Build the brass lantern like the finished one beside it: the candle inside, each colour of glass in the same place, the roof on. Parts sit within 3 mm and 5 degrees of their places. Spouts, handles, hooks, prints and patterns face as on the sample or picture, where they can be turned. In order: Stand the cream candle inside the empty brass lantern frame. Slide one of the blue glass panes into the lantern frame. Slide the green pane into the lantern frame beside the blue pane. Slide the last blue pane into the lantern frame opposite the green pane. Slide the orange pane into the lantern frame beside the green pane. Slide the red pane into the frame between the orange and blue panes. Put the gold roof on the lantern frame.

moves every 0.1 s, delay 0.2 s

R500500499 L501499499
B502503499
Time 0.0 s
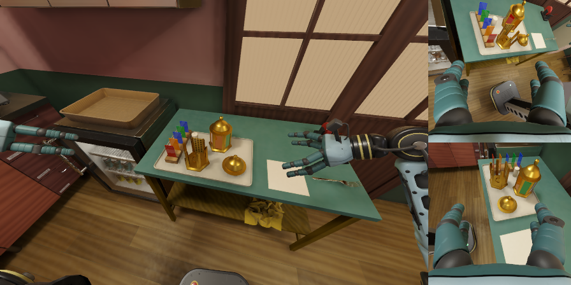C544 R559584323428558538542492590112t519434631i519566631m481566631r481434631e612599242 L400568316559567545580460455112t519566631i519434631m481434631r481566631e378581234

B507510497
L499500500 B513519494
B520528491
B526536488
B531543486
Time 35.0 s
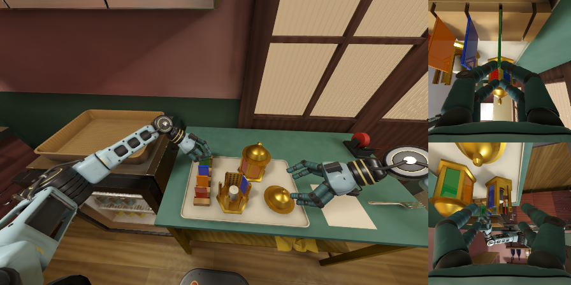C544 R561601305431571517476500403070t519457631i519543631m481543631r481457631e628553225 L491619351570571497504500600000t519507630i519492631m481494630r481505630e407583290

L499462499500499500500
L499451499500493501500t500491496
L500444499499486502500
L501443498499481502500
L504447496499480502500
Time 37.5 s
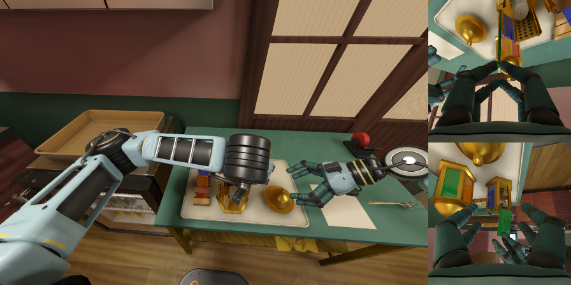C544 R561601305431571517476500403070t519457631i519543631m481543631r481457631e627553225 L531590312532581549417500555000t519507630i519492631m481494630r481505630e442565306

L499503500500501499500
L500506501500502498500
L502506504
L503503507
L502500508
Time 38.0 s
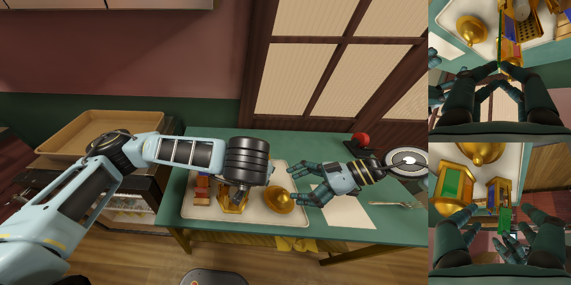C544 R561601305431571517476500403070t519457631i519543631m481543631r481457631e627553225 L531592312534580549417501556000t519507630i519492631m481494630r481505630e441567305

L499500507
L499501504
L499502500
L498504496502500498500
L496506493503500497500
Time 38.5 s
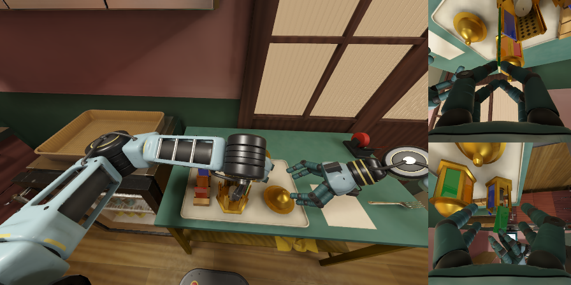C544 R561601305431571517476500403070t519457631i519543631m481543631r481457631e627553225 L532593315535580549418501557000t519507630i519492631m481494630r481505630e440567305

L496505494503500498500
L497503496502500499500
hold
hold
hold
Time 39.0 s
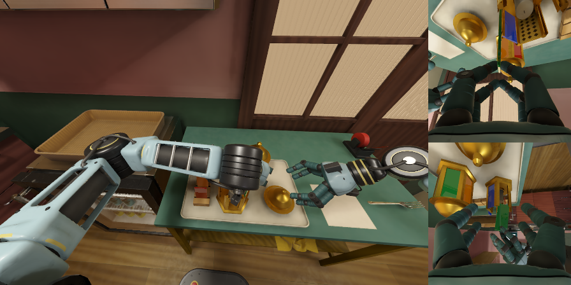C544 R561601305431571517476500403070t519457631i519543631m481543631r481457631e628553225 L531595314537578551418501557000t519507630i519492631m481494630r481505630e439569305

L496507495504500498500
L493515491507500495500
L492525489508500495500
L494531491506500496500e490515496
L496535495e493515496
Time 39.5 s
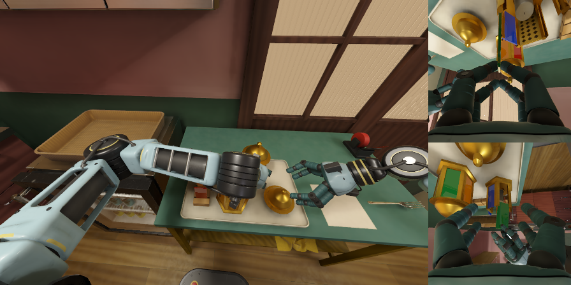C544 R561601305431571517476500403070t519457631i519543631m481543631r481457631e627553225 L530598312539574555418501557000t519507630i519492631m481494630r481505630e436571304

L498536497i500516492e495514496
L499532498
L499526499500500499500t500494497i500512494m500510495r500490495
L498519499t500498499i500504498m500504498r500496498
L498512499t500501500i500499500m500499500r500501500
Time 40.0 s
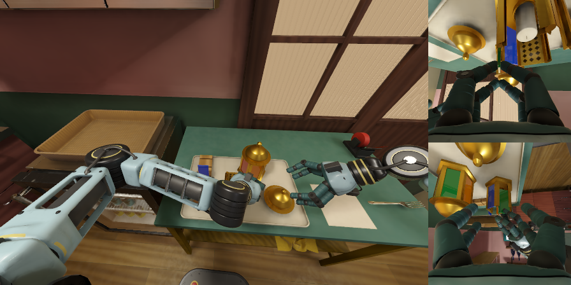C544 R561600305431571517476500403070t519457631i519543631m481543631r481457631e627553225 L529613311541571558418501557000t519507630i519492631m481494630r481505630e434577302

L499506499t500503500i500497500m500497500r500503500
Lt500505500i500495500m500495500r500505500
Lt500506500i500494500m500495500r500507500
Li500496500m500495500
Lm500496501
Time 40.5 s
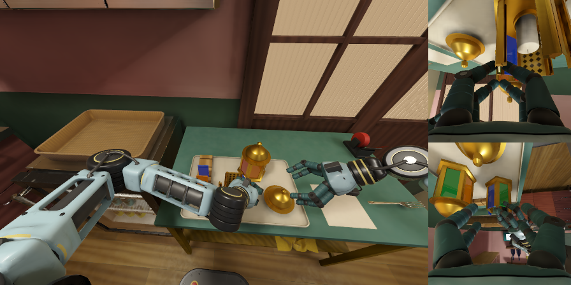C544 R561600305431571517476500403070t519457631i519543631m481543631r481457631e627553225 L529616311541570558418501557007t519511630i519488631m481490630r481509630e434579302

L499498499
L499493499
L498486499
L496478501500503500500r500501500
L491473505500506500500
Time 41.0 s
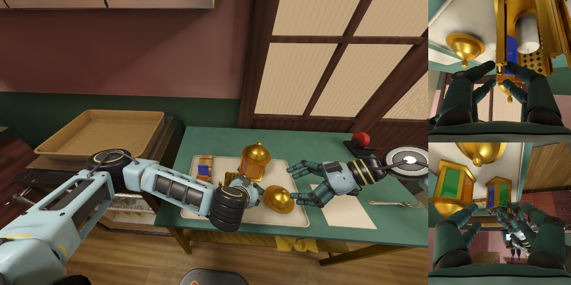C544 R561600305431571517476500403070t519457631i519543631m481543631r481457631e627553225 L529615311541570558418501557013t519515631i519485631m481486631r481514630e434578302

L483476511501512500500r500501501e466480500
L475483517501518500500
L469491522501522500500
L467496523500523500500
L466498523500524500500
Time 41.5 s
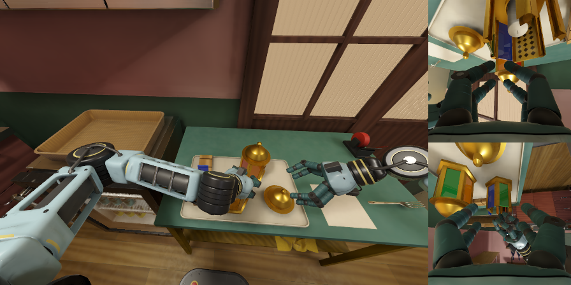C544 R561601305431570517476500403070t519457631i519543631m481543631r481457631e627553225 L524606315549570551428501569013t519515631i519485631m481486631r481515631e418571301

L466499524500523499500
L466499524501523499500
L466499524501523499500
L466499524501524499500
L466498525501524499500
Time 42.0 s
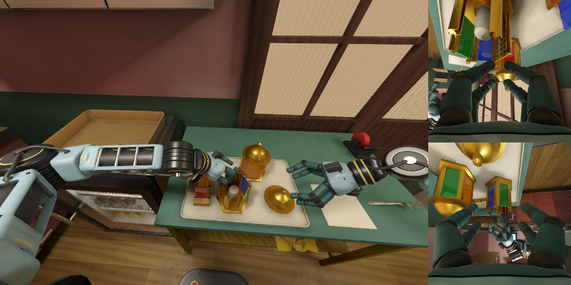C544 R561600305431571517476500403070t519457631i519543631m481543631r481457631e628553225 L510606325564570531456501590013t519515631i519485631m481486631r481515631e399565291

L467499525500523499500
L468502523500523500500
L471508520501522500500
L475513516501520499500
L483515510501514499500
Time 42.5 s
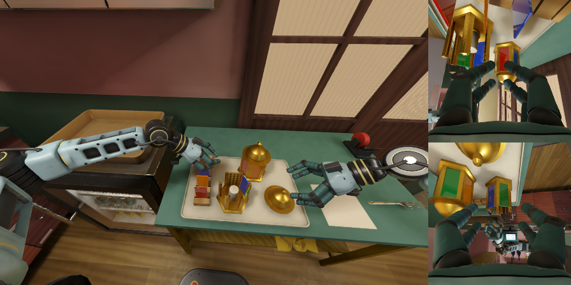C544 R561600305431571517476500403070t519457631i519543631m481543631r481457631e628553225 L496607335571570508488501599013t519515631i519485631m481486631r481515631e394565287

L491514504
L497509501
L499504499
hold
hold
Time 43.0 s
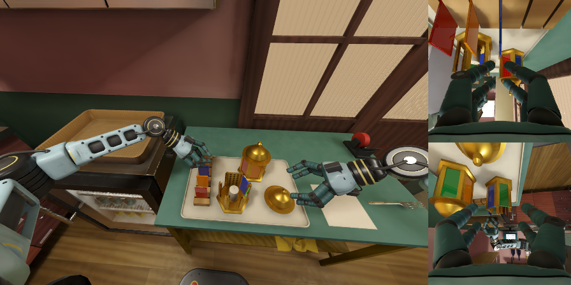C544 R561600305431571517476500403070t519457631i519543631m481543631r481457631e628553225 L490612339572569497504500600013t519515631i519485631m481486631r481515631e395568287

hold
L500504499
L500508499500501500500
L500514499
L500518499t500496501i500504500m500505500r500494500
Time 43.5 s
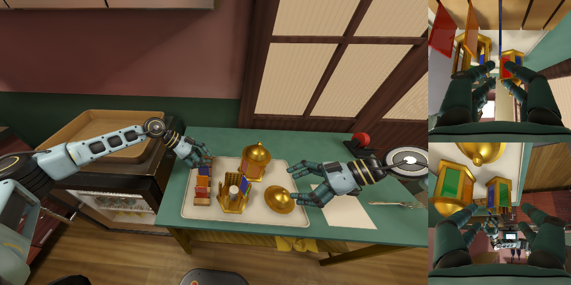C544 R561600305431571517476500403070t519457631i519543631m481543631r481457631e628553225 L490613339572570497504500600013t519515631i519485631m481486631r481515631e396569287

L499517499
L499513500t500496500i500504500m500505500r500494500
Lt500494500i500504500m500505500r500494500
Lt500494500i500504500m500505500r500494500
Lt500495500i500504500m500505500
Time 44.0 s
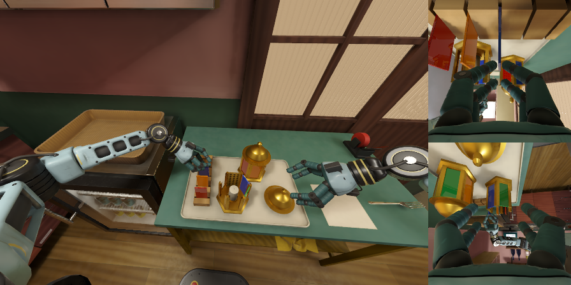C544 R561600305431571517476500403070t519457631i519543631m481543631r481457631e628553225 L490620339572570497505500600004t519510631i519489631m481491631r481509632e397571287

Lt500498499i500502499m500503499r500497499
Lt500495497i500509496m500508496r500491495
L500499499t500492495i500515492m500514492r500485491
L500493499t500490495i500516492m500516491r500484491
L500486499i500516492r500484491
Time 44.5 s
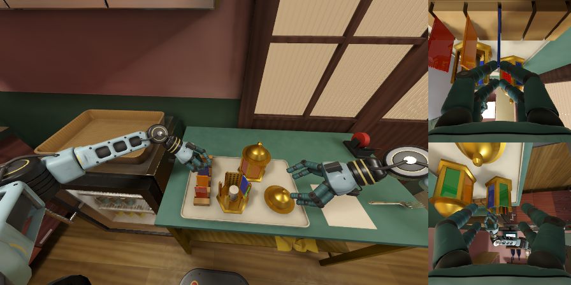C544 R561600305431571517476500403070t519457631i519543631m481543631r481457631e628553225 L490620339572570497505500600000t519507631i519491631m481494631r481505631e397571287

L499474499
L499465499500498500500e496482501
L499461499499492501500e494480499
L500461499499485502500
L500463499499480503500
